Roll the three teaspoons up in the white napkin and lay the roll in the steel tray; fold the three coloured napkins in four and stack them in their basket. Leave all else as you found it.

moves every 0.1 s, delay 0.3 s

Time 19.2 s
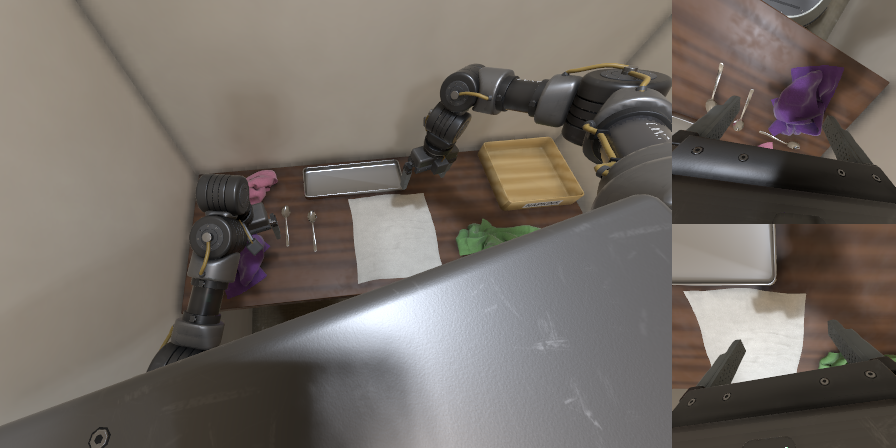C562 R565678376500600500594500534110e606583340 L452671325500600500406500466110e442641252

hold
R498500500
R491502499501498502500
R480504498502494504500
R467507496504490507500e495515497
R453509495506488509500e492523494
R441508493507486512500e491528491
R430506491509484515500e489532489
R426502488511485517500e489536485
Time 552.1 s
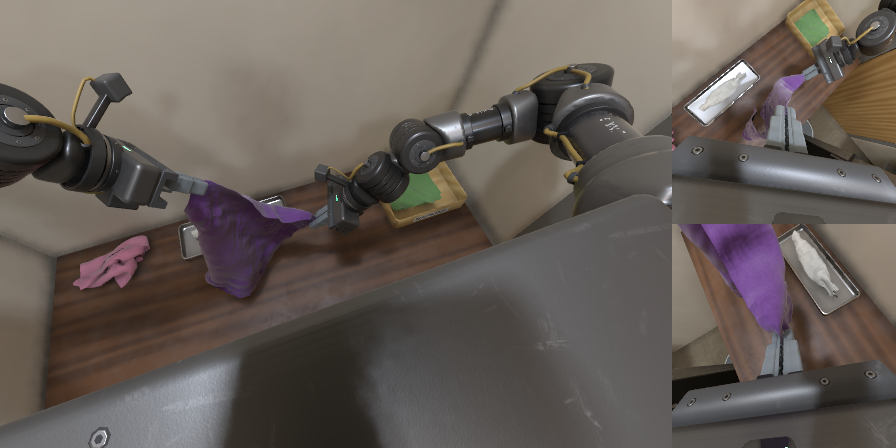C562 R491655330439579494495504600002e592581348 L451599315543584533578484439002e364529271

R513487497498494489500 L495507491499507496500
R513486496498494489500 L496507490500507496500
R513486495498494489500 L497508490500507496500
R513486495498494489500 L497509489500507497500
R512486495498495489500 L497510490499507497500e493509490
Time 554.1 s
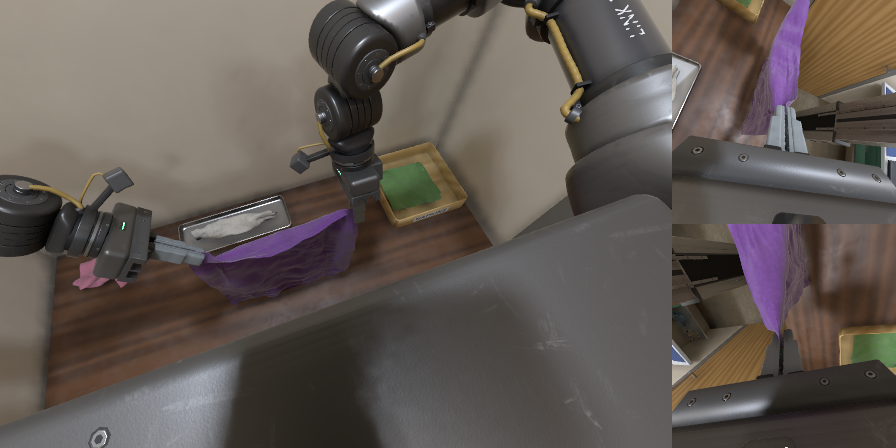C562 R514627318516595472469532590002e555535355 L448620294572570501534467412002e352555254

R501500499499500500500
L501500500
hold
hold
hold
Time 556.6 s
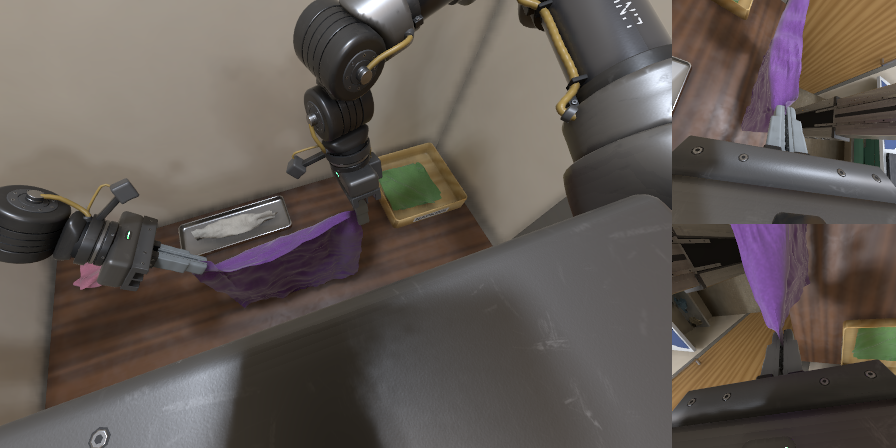C562 R515626316521593471469534589002e553533355 L448622293573569499531466411002e352556254

R507501500500501503500 L507501499502499497500
R511503500500501504500 L510502499503498495500
R513504500500502505500 L512504500503498494500
R513506501500502505500 L512506501504498493500
R510507502500502506500 L510507501504498493500
R508509502500502506500 L507508502504497493500
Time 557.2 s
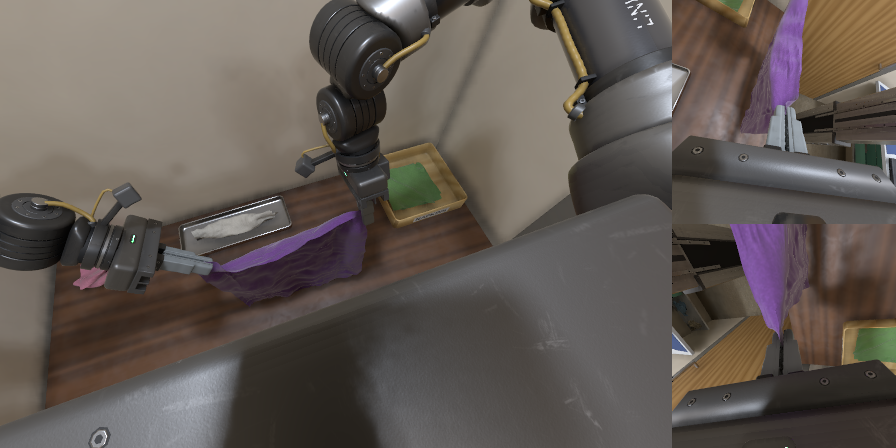C562 R519627316516594471469533589002e560535356 L451623293576564503531467411002e351560252

R505510502500502505500 L504510502504497493500
R502512503500501504500 L501512503504497494500
R499514505499501504500 L499514505504498494500
R497515508 L497516508503498495500
R497517512500501502500 L496517511502499495500
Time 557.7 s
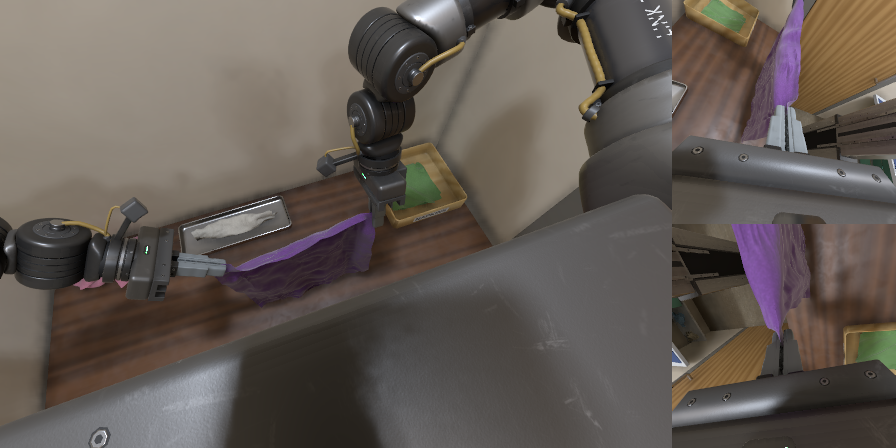C562 R522632318506595471469530590002e571540356 L454628294583554511532470410002e351568248

R496517513500500502500 L495516513501499496500e503508504
R495516514 L495515514501499497500
R495514515 L495514515
R494513515e493505501 L495514515
R494514515 L495514516500499499500
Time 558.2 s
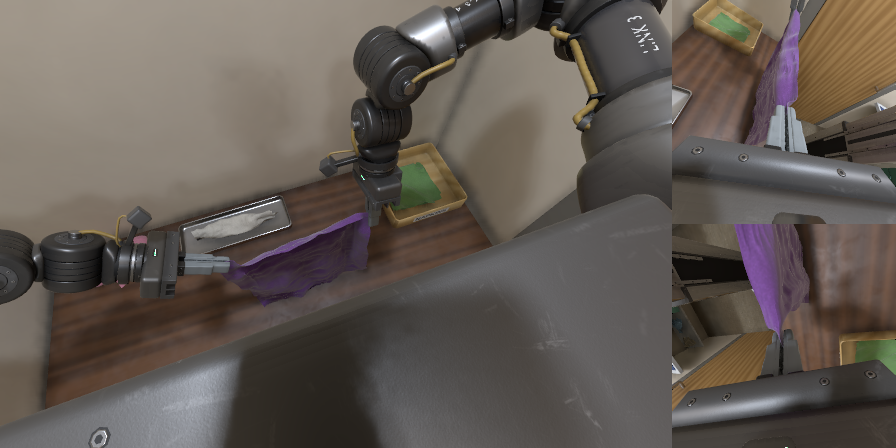C562 R521640323502595469468530590002e573547356 L452636299587547515531470410002e352574248

R494513516 L495513515
R494513516 L494513516501500499500
R495513515 L494513516501500500500
R495514515 L495514516
R495513516 L495514515
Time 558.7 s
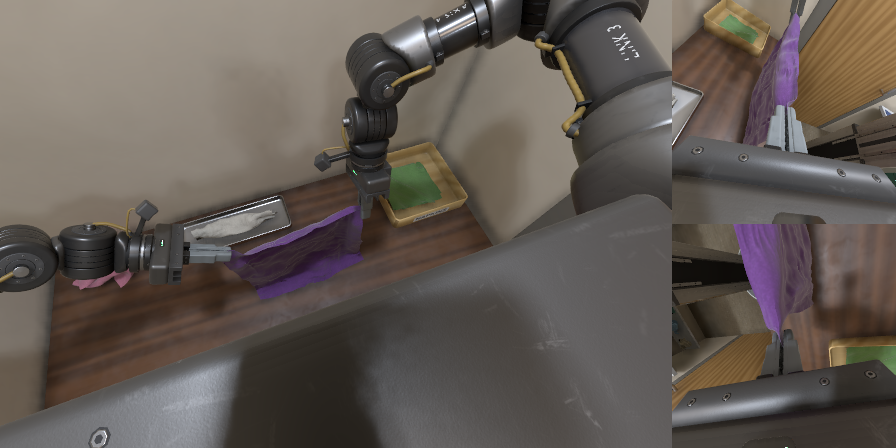C562 R518646331502595469468530590002e569550357 L450643307588546516532470410002e355578252

R494513516501500500500 L495514515501500501500
R494513516 L494513516
R494514516501500501500 L494513516
R495514516 L494514516
R495514515501500500500 L495514515501500500500
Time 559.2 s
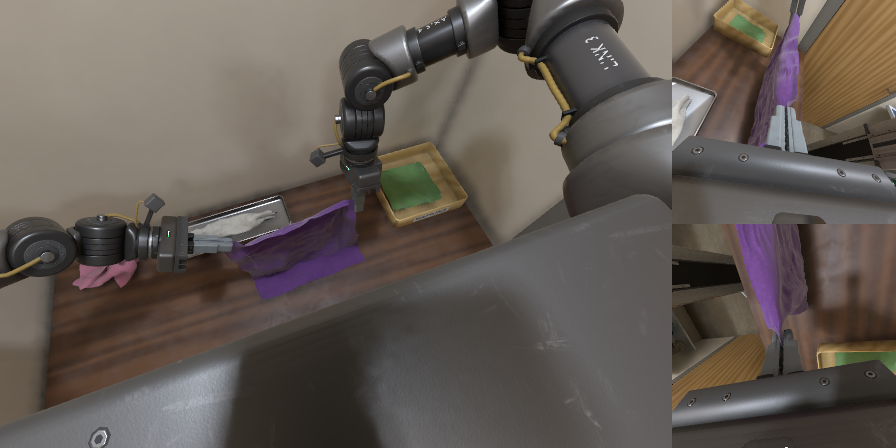C562 R515654339502595470468529590002e565554357 L447650316587546516532472410002e358581258

R495514514502500500500 L496515515
R495515514503500501500 L495515514502500501500
R494516514503500501500e492505498 L495515514503500501500
R495516514503500501500 L494516514503500501500
R495515515503500501500 L495516514503500501500
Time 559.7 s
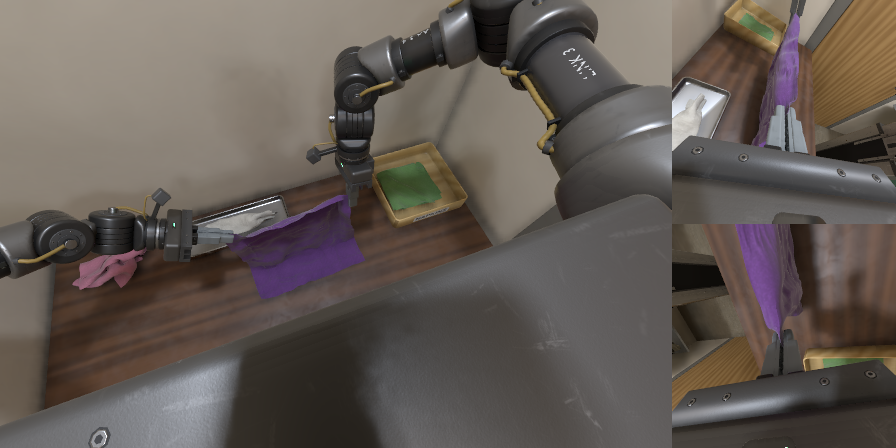C562 R512661347501596472468527591002e561559357 L444657323587546517532473409002e363585263

R495516514503500502500 L495517514503500502500
R495516514504500502500 L496516514504500502500
R496517513504500501500 L496516513
R496516512503500501500 L496516512503499501500
R495517512503500501500 L495517512503499501500
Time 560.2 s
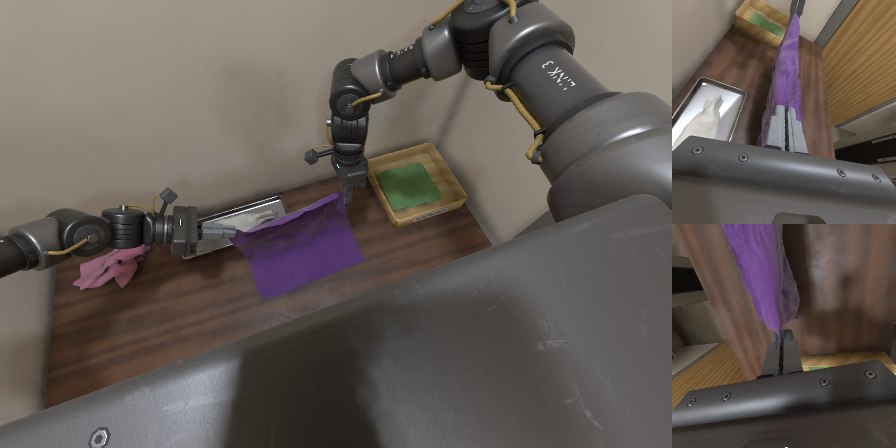C562 R509671355499598478467521592002e557564356 L441667331586547519532480407002e368590268

R495516512503501501500 L495517512503500501500
R496514510503500501500 L497514510503500501500
R498510507 L498511507502500501500
R499505504
R500502501501500500500 L499501501
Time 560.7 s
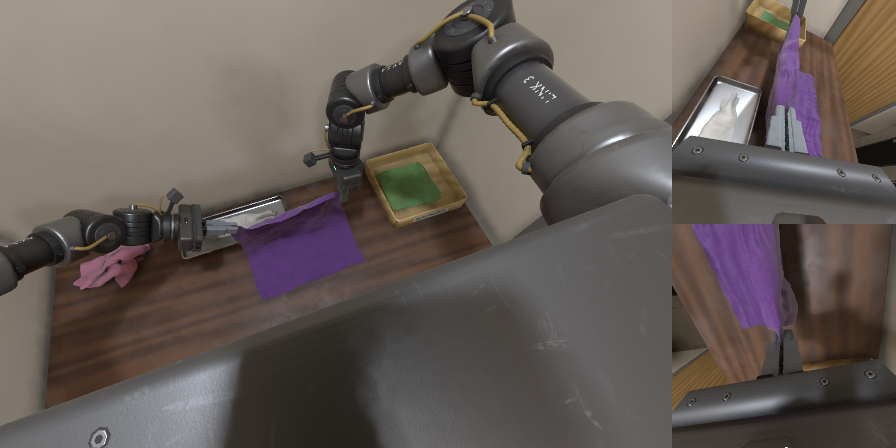C562 R507678361498598482467516593002e553570355 L440674337585547522533484407002e374595272

hold
hold
hold
hold
hold
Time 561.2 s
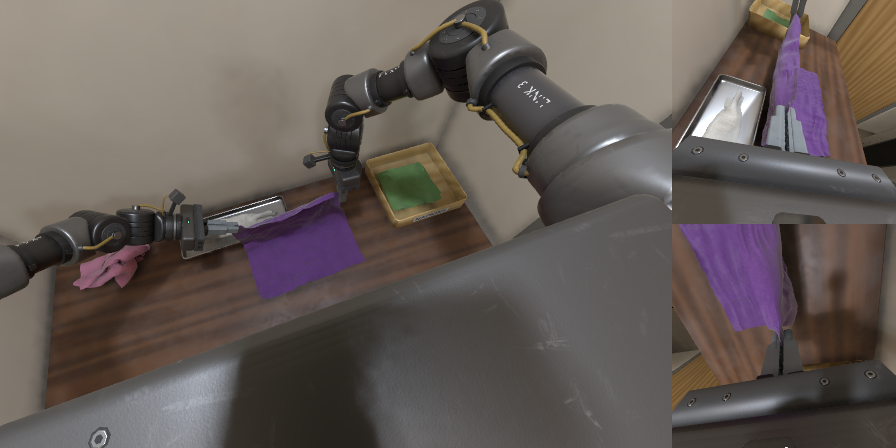C562 R507680362497599483467515593002e552571355 L439676338585547522533485407002e375596273

L500500501
R501499499
hold
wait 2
R500500500
hold
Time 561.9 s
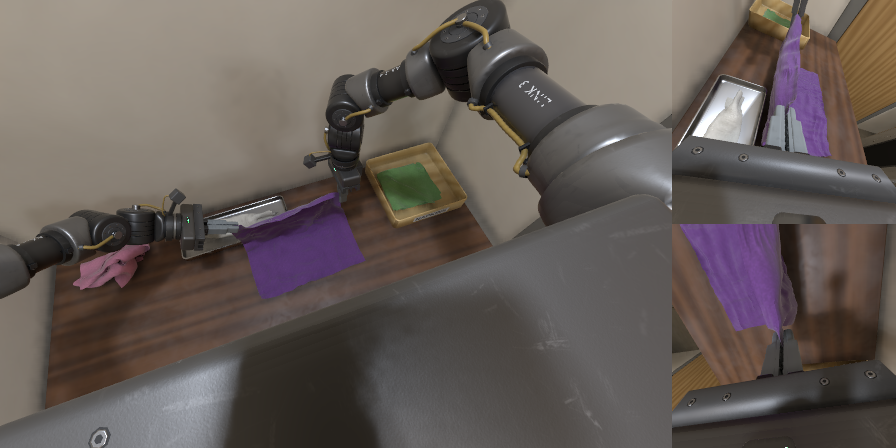C562 R507680362497599483467515593002e553571355 L439676338585548522533485407002e375596273

L501500499
R501500497501500501500 L502500496501500500500
R503501494502500501500 L503500492502500501500
R505501490503500501500 L505501487503500501500
R505502487504500502500 L506502484504500501500
R506503486504500502500 L507504482504500501500
R507504486504500502500 L507504483504500501500
R507504487505501502500 L508505483504501501500
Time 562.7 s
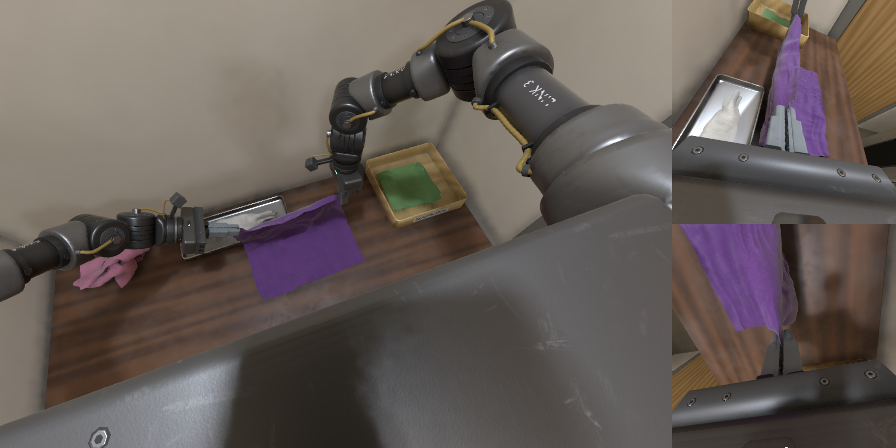C562 R509680358496599487467511594002e557571355 L441676333585548524533489406002e373596269

R506505487505500502500e509501500 L507505483504501502500
R506505487505500501500 L507506484504500502500
R505506487504500501500 L507507484503500502500
R506507487504500502500 L506509484503500502500
R506509488505500502500 L506509485503500502500
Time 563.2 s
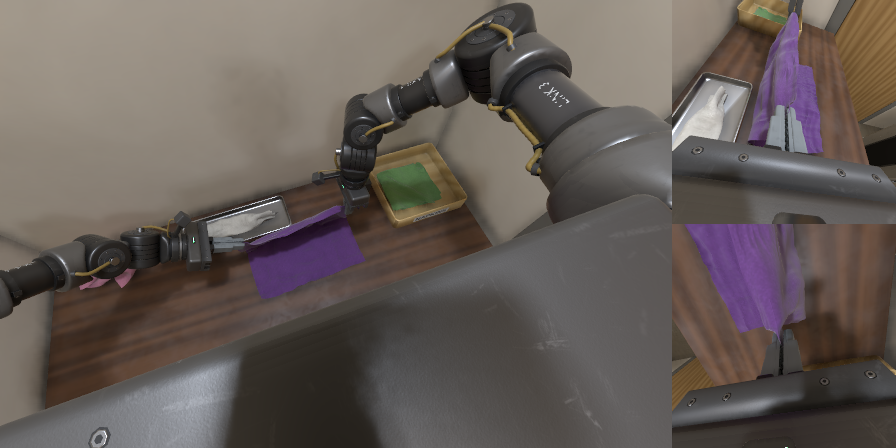C562 R511682352493600494467503594002e563572355 L444678326584548527533496406002e369598263

R506510489505500502500 L507510485503500502500
R505510489505500502500e510514496 L507510486504500502500
R505510489505500502500e513519494 L506512486504500502500
R505511489505500501500e512518494 L506513486503500502500
R505512490504500501500 L506513488502500502500
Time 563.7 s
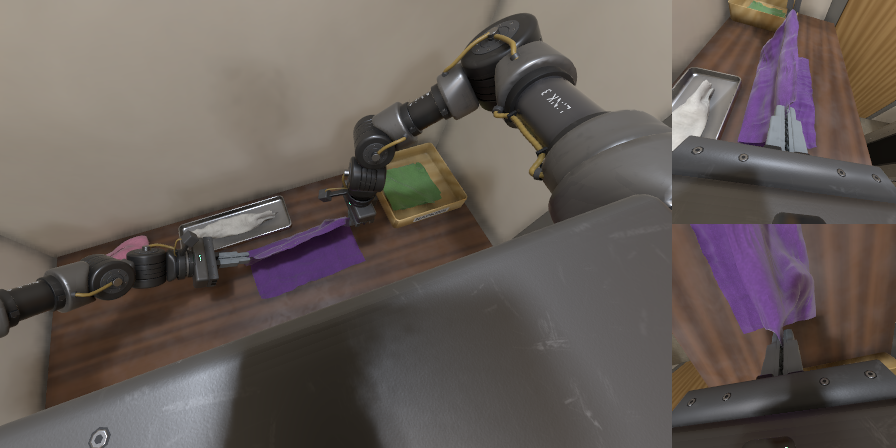C562 R514686346490599503467494594002e567577354 L448683318582549529533502406002e369601259

R505513490504500502500 L506514488502500502500
R505514491504500502500 L505515489502500502500
R505515491504500502500 L505515489502500502500
R504515492504500501500 L504516491
R503516493504500501500 L504517491501500502500
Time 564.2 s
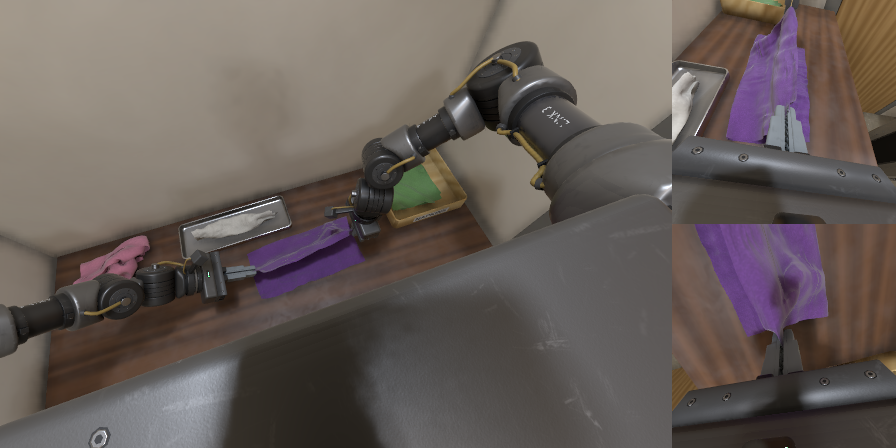C562 R517693341487599510468486594002e572585351 L451690312580551532533508406002e370605255

R502517494504500501500e506518492 L504517493
R503517495503500501500e510521489 L503518493500499502500
R503518495503500501500 L503518494
R502516496503500502500 L503517495500500502500
R501514497 L502515497
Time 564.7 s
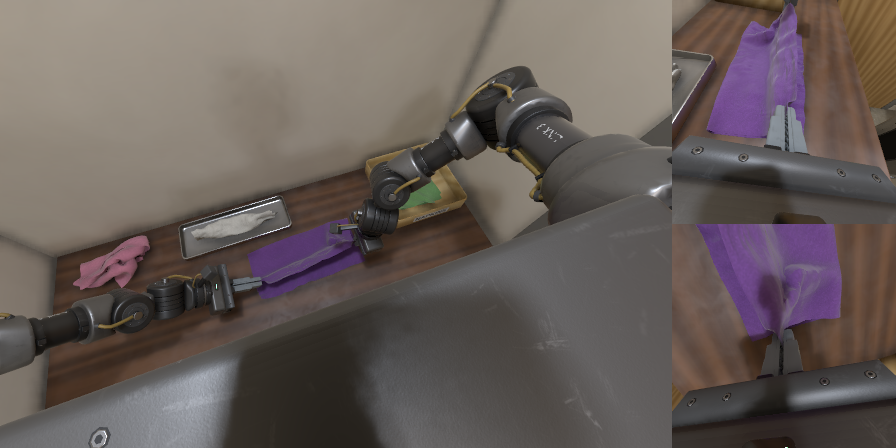C562 R519701337486597517468479592002e575594347 L453698307579552533532510406002e374611254

R501510498 L501511498499500501500
R500505500501500500500
hold
L499500500
hold
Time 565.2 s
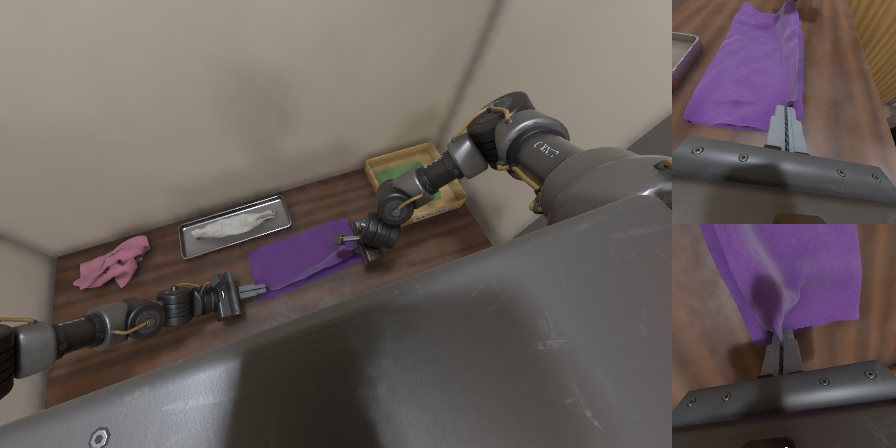C562 R519708336484597520468476592002e576599344 L454706305577554532533510406002e377614254

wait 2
R499495501499500500500 L499495502
R498490503 L499489504
R498484506498500499500 L498482507500500499500
R497481508497500498500 L497478509500500498500
R496479510496500498500 L495476511500500498500
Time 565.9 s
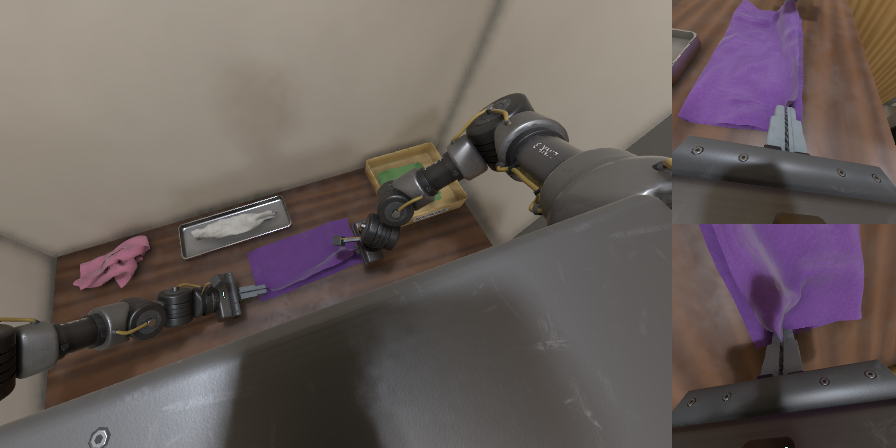C562 R519707336484597520468476592002e576598344 L453705306577555533533510406002e376613254

R496479510495500498500e493481510 L494478511499500498500e491485507
R496480511495500498500e493480510 L494478513499500497500
R495481512495500498500 L494478514498500497500
R494482513495500498500 L493479515497500498500
R493482514495500498500 L492479516497500498500
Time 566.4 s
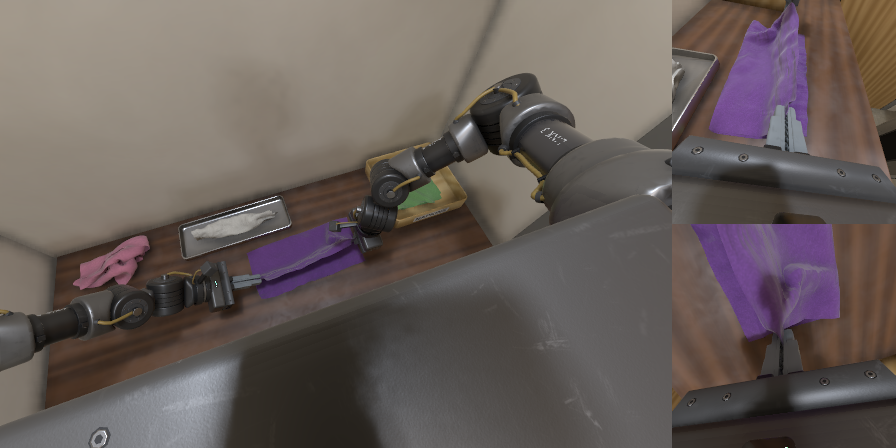C562 R517697340487598514467483593002e574589349 L451694311579552532533508406002e371606257

R493484514495500498500 L492482516498500497500
R492485516495500498500 L492484517497500497500
R492486518494500498500 L491486520497501498500
R491488519493500498500 L491488521497501498500
R491490521494500498500 L491489522497500498500
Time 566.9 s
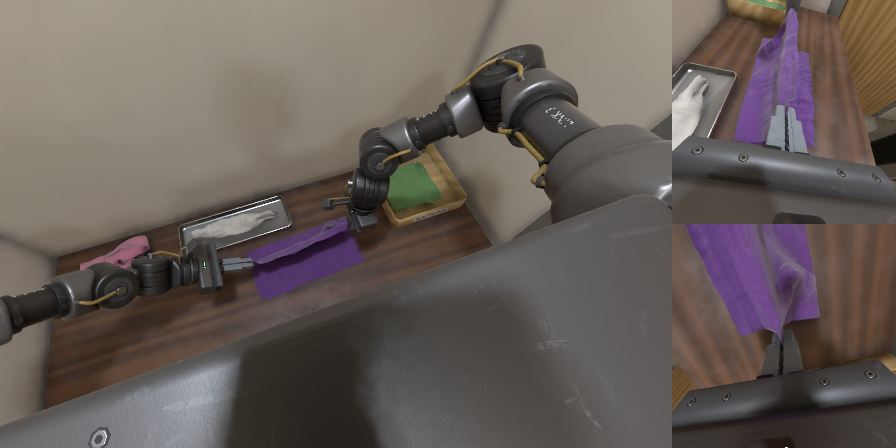C562 R514688347490599505467492594002e570581352 L447684318581550530534502406002e369600260

R491493521494500498500 L491491521496500498500
R491494521494500498500 L491492521496500498500
R490494521495500498500 L492494520496500498500
R492496518496500498500 L492496518497499498500
R494498513497500498500 L495498513
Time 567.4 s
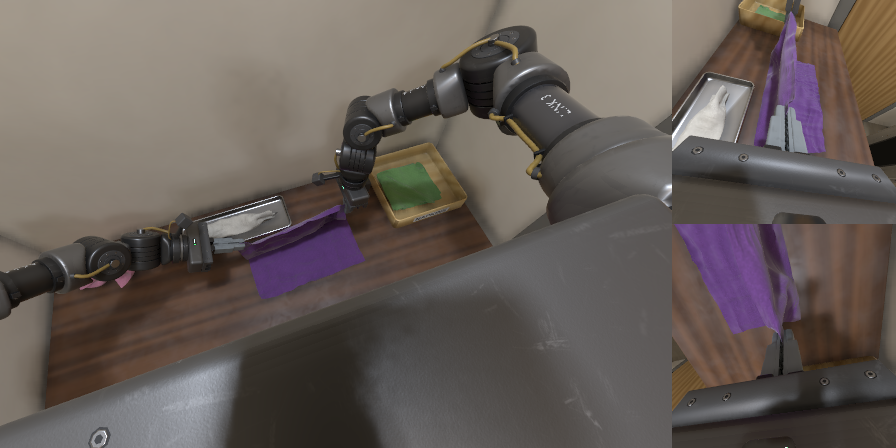C562 R509682359494600492467505594002e562577354 L442678330583549526533494406002e371596267

R497499507 L497499506
L500499502500500500500
hold
hold
hold
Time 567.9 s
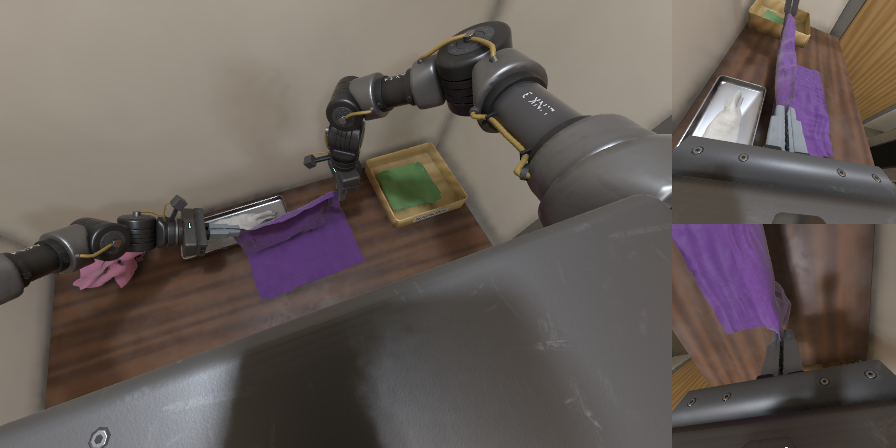C563 R507681364496599488467510594002e556577353 L440676336584548525533491406002e374596270

hold
hold
hold
hold
L500500499
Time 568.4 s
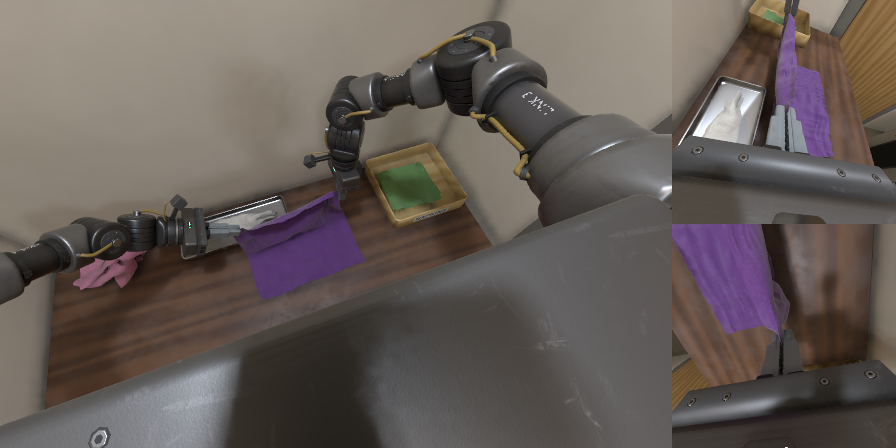C562 R507681364496599488467510594002e556577354 L440676336584548525533491406002e374596270

R501501497500500501500e503497501 L501501496
R503501493501500501500 L503502492501500500500
R505503489503500502500 L505504487502501501500
R506504485504500502500 L506505484503501501500
R507506484505500502500 L507506482503500501500
R507506485505500502500 L507507482503500501500
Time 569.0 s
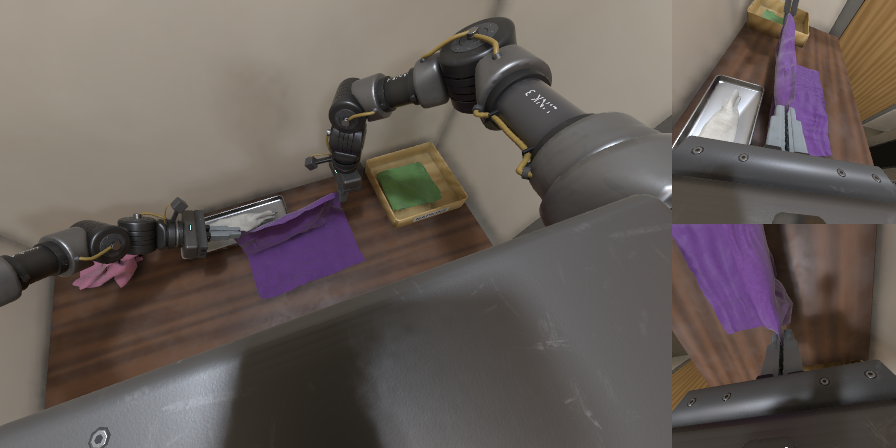C563 R508682362495599490467508594002e559576354 L441677333584548526533492406002e372596268

R507508485504500502500 L507508483503500501500
R506508486504500502500 L507509484503500501500
R506509486505500501500 L507509484503500502500
R506509487505500502500 L507510484503500502500
R507510487505500502500 L507511484503500502500
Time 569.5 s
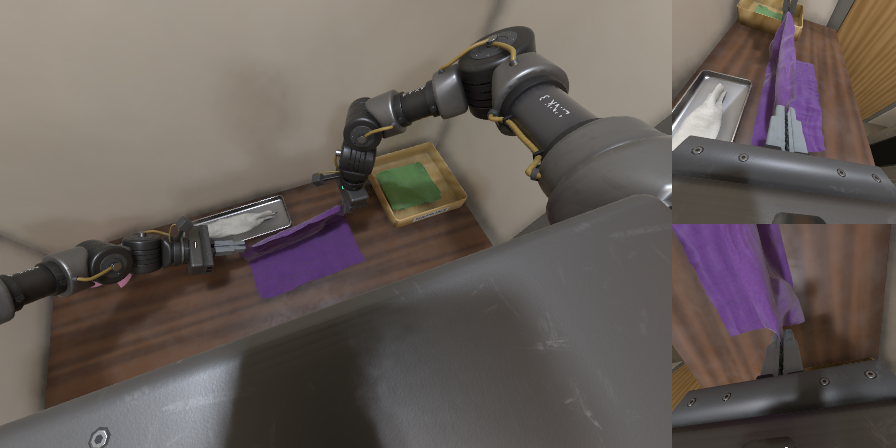C562 R511685354491600498467499594002e566579353 L445681325583548528533498406002e370599263

R506510488505500502500 L507512485503500502500
R506512488505500501500 L507513486503500502500
R506513489504500501500 L506513487503500502500
R506513489504500502500 L506515487502500502500
R505513490504500502500 L505515489502500502500
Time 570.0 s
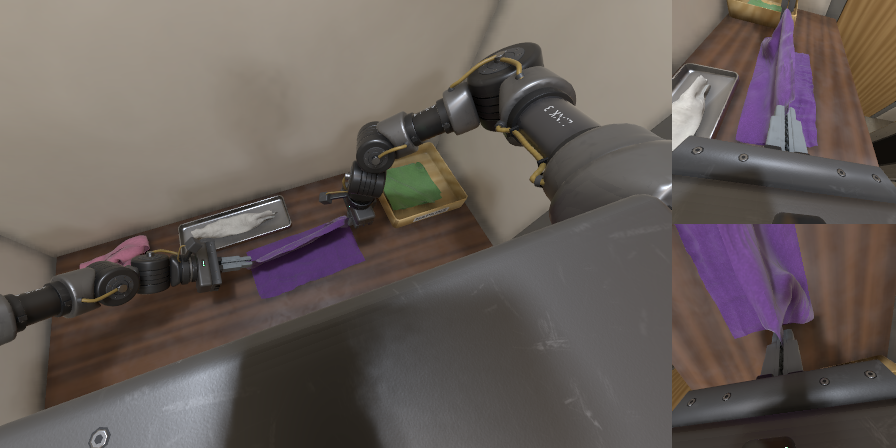C562 R514690348488599507467489594002e571584351 L448687317581550531533504406002e370603259

R505514490504500502500e503510495 L506516489502500502500
R504515491504500501500e502511495 L505517490502500503500
R503516492504500501500e502513494 L504518491
R503517492503500501500e503514493 L503519492501500502500
R503517494503500502500e503513493 L504519493500500502500
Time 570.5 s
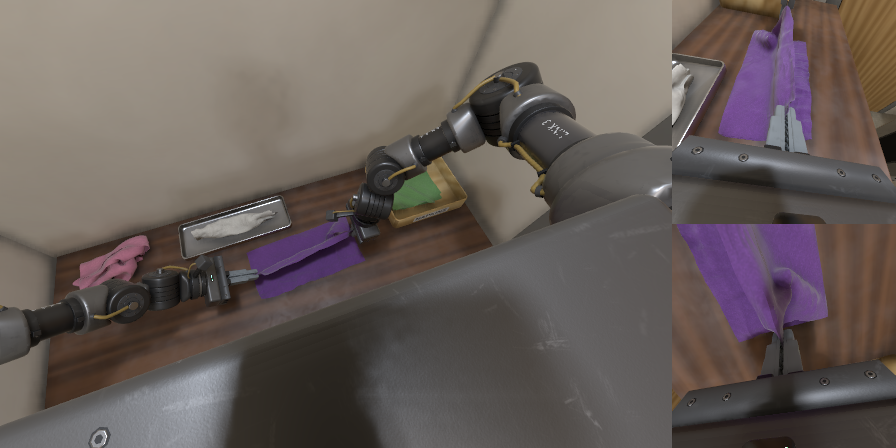C562 R517699342486598515468481593002e574590349 L451696310579552533533509406002e372608256

R503517495503500501500 L504518494
R502514496503500501500 L503515496499499502500
R501509498 L502511497
R500505499 L500506499
hold
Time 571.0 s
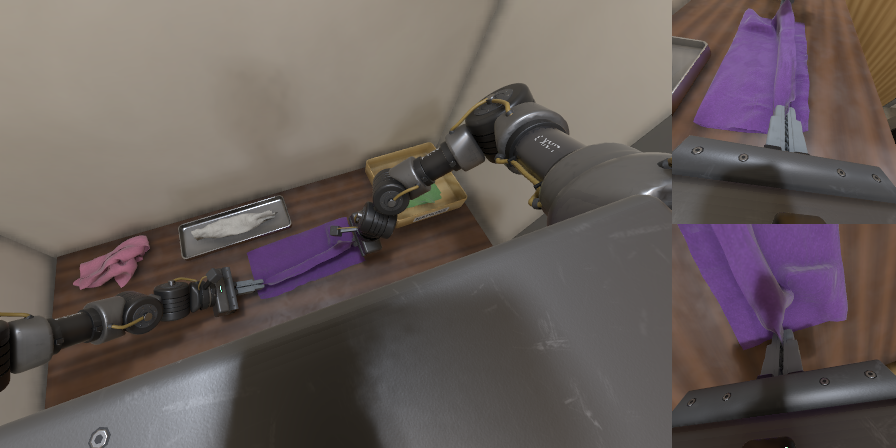C562 R518706340484597519468476592002e574597345 L453704307578554533533510406002e377613255

hold
hold
R500500500500500500514 L500500500500500500514
hold
hold
hold
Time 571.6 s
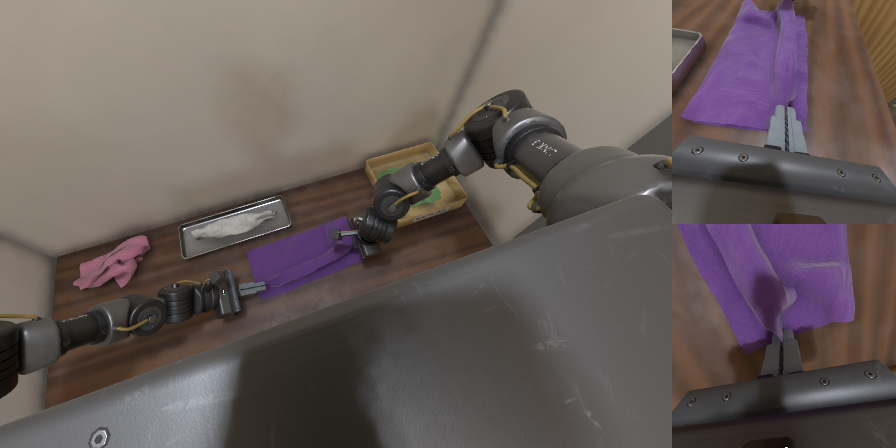C562 R518708340484597520468476592002e574598345 L453706307577554533533510406002e378614255

hold
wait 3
R502497499 L497498498
R503494498 L493495496500500501500
R504490496499500499500 L489490494499500503500
R504487495497500498500 L487487493498500504500
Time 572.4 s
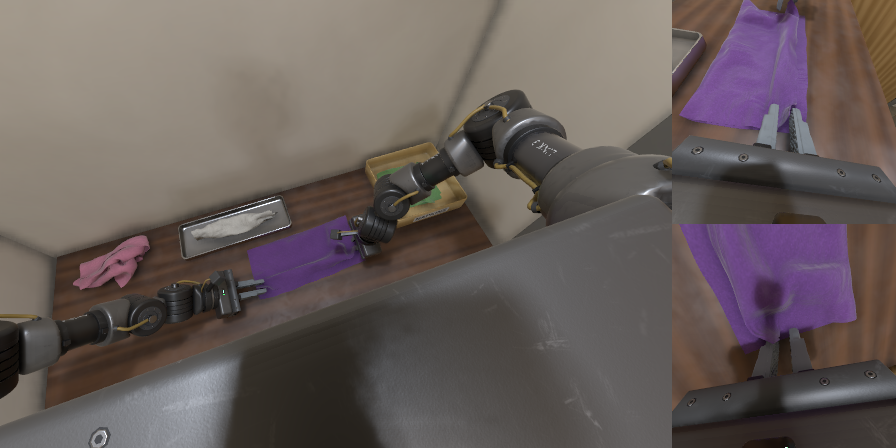C562 R518707339484597520468476592016e575598345 L453706307577554533533510406016e378614255

R505484495496500498500 L485485494497500505500
R505483495496500499500 L486485495496500506500
R504483494496500499500 L488483498495499507500
R504483494496499498500 L490482499494499507500
R503481494497496498500 L494481501494500507500e490476511
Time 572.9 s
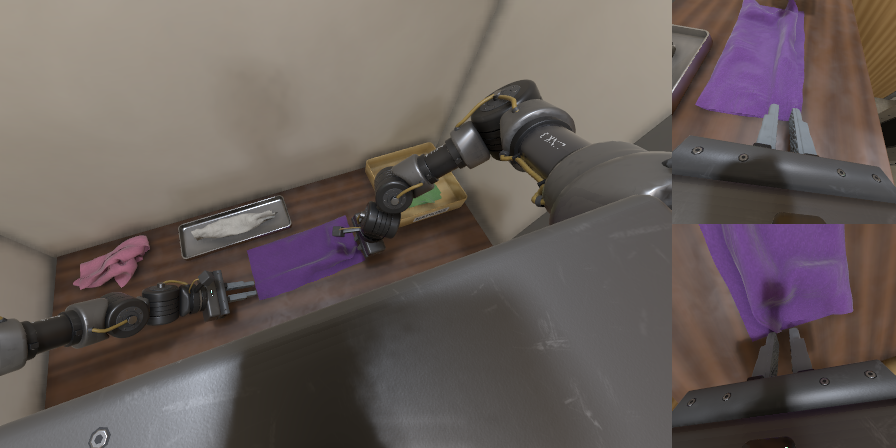C562 R520700337486598515467481593016e577593347 L446699304573561531533508406016e370606253

R502481494498493497500 L496481502494500507500
R500480495498491497500e493483508 L497480504494500507500
R500481495498491497500e491483508 L497481505494500507500
R500480496498491497500 L498481506494501507500
R500481496498490497500 L499481506494501507500
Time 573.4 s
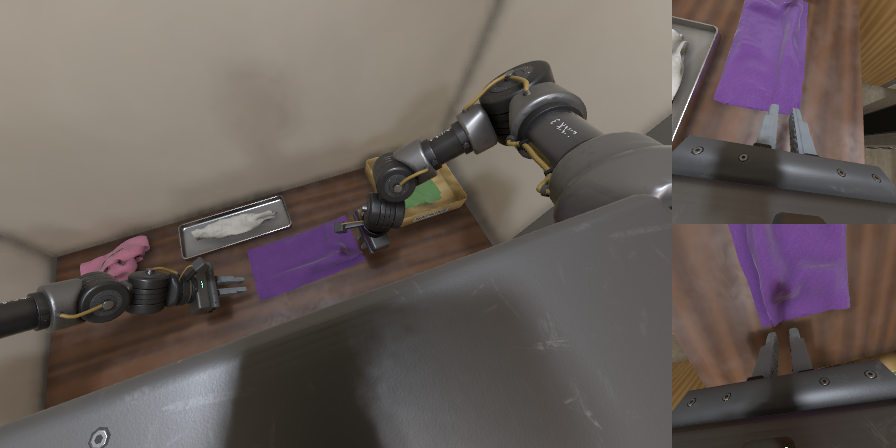C562 R521691334489599510459487590016e577586350 L443690305564573525533503406016e364595258

R499481496498491497500 L500480507494500506500
R499482496498491497500 L500481507494500506500
R498485497499493498500 L500485507496500505500
R498490498499495499500 L501490505497500503500
R499495498 L501495502
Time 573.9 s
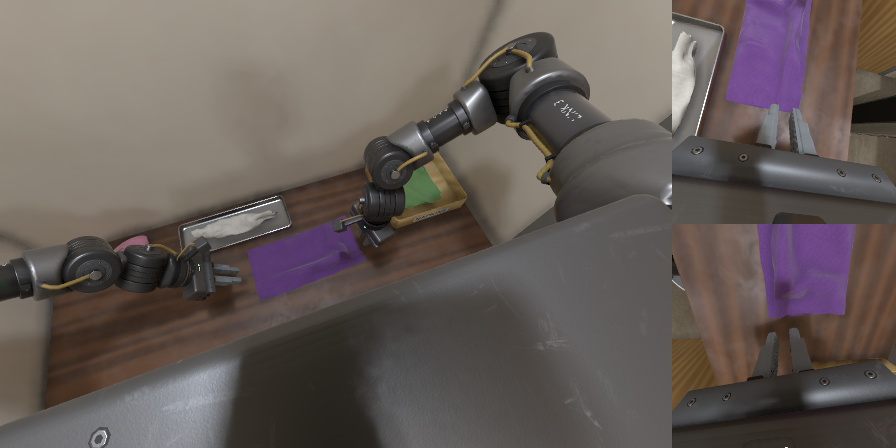C562 R521681332493600505444492583016e573578353 L442680308555582516533497406016e364585266

L501497501499500501500
L500499500
hold
hold
hold
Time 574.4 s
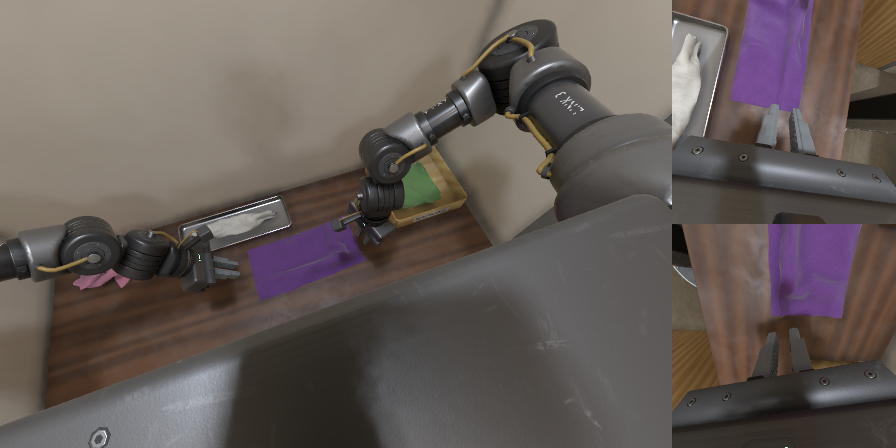C562 R521678331493600503441493580016e572576354 L442677309552584514533495406016e365582269

hold
hold
R499500499
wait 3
R500496499500497499520 L500496504499497501520
R499492497500494499500 L501492508497494502500
R497488495500491499500 L502487514494490503500
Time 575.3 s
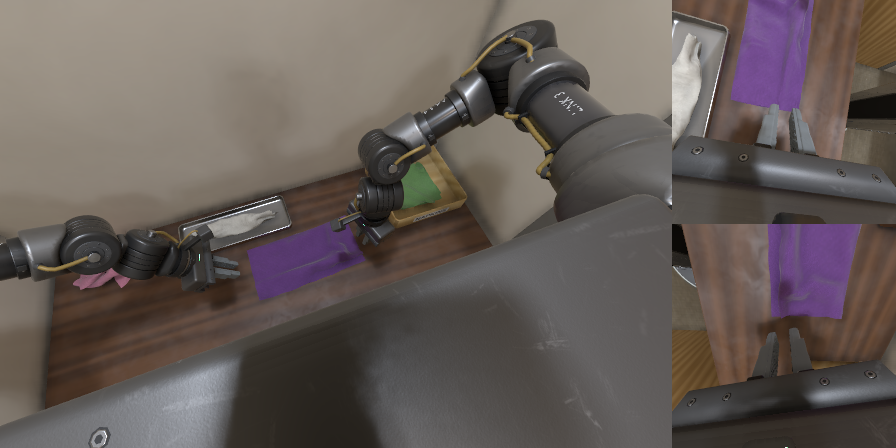C562 R520678331493600503441493580016e572576353 L442677309552584514533495406016e365582269

R497485493500488500500 L502484517492487503500
R496484492500487500500 L502482519492485504500
R495484493500487499500 L503482518492485505500
R494484492500487499500e485484504 L505482518491485505500
R493484492500487499500e484485503 L505483518491485504500
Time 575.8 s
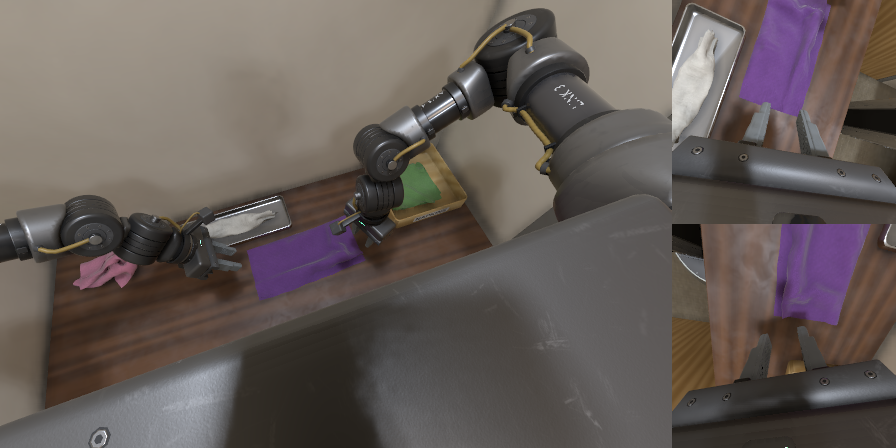C562 R519672329494600503428494569036e569572355 L443671316546588514550488414036e368577275

R493485493500487499500 L505484517491485504500
R492485493500487499500 L506484516492485505500
R492485493500487499500 L507485515492485505500
R491485493500486499500 L508485514492485504500
R491486493500487499500 L509485513492486504500
